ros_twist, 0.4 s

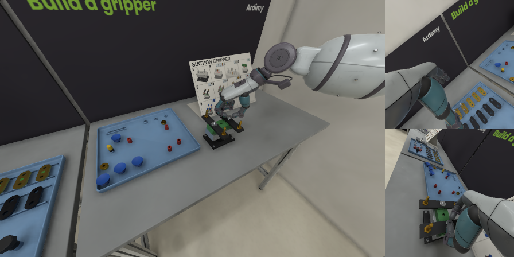R 627 -284 112, 1 0 -100, 40 91 0, 7, tips 24 38 133, 27 75 135, 9 55 81. L 505 547 357, 0 0 -100, -100 0 0, 119, tips 21 14 152, 30 -130 154, 6 -130 154. Base. Head -15 42. Camera 238 -22 441, 72 -19 -67, -26 -97 0

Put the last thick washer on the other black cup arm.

right_twist: {linear: {x: 0.001, y: 0.000, z: -0.024}, angular: {x: 0.00, y: 0.00, z: 0.00}}
right_gripper: {position: 0.000}
right_thumb: {thumb_x: 0.000, thumb_y: 0.000, thumb_z: 0.000}
right_index: {index_x: 0.000, index_y: 0.000, index_z: 0.000}
right_middle: {middle_x: 0.000, middle_y: 0.000, middle_z: 0.000}
left_twist: {linear: {x: 0.000, y: 0.000, z: 0.000}, angular: {x: 0.00, y: 0.00, z: 0.00}}
left_gripper: {position: 0.119}
left_thumb: {thumb_x: 0.000, thumb_y: 0.000, thumb_z: 0.000}
left_index: {index_x: 0.000, index_y: 0.000, index_z: 0.000}
left_middle: {middle_x: 0.000, middle_y: 0.000, middle_z: 0.000}
cmd_vel: {linear: {x: 0.000, y: 0.000}, angular: {z: 0.000}}
head: {pan: 0.00, tilt: 0.00}
